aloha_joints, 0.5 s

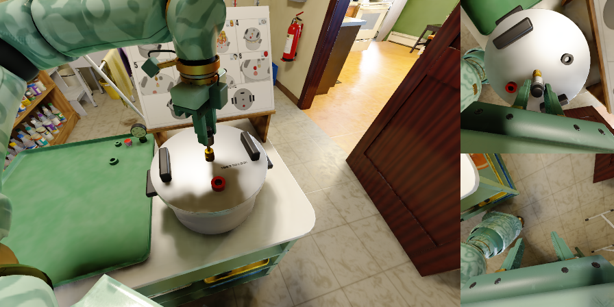R joints 124 85 -95 129 -123 128 -26, 369 -369 196, 0 0 -100, 43 -90 0, 54. L joints 123 45 -90 115 -111 118 117, 442 178 236, 0 -1 -100, 100 -7 0, 27. Torso joints 240. Base. Head 21 46. Camera 185 28 475, 65 24 -72, 35 -94 0
[2.144, 0.780, -1.579, 2.005, -1.933, 2.067, 2.050, 0.25, 2.172, 1.475, -1.652, 2.248, -2.144, 2.226, -0.448, 0.49, 0.240, 0.000, 0.000, 0.000, 0.358, 0.799]

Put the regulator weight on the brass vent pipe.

[2.121, 0.786, -1.582, 2.020, -1.945, 2.047, 2.067, 0.00, 2.172, 1.475, -1.652, 2.248, -2.144, 2.226, -0.448, 0.49, 0.240, 0.000, 0.000, 0.000, 0.357, 0.799]
